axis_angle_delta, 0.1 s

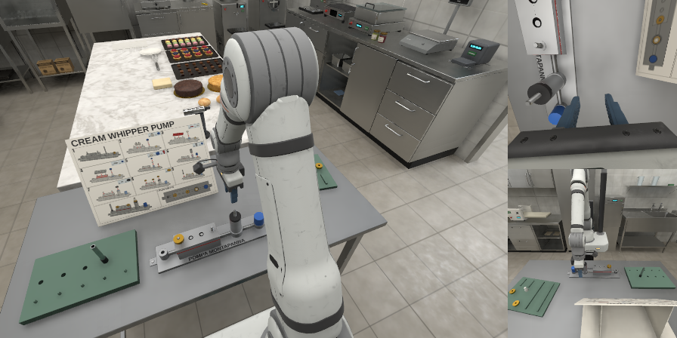R 523 -8 104, 0 0 -100, 100 7 0, 42. Base. Camera 1 120 715, 68 -27 -68, -37 -93 0

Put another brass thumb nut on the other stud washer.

position: 1.6 -3.8 -0.3; rotation: -0.05 0.02 1.00 9.5
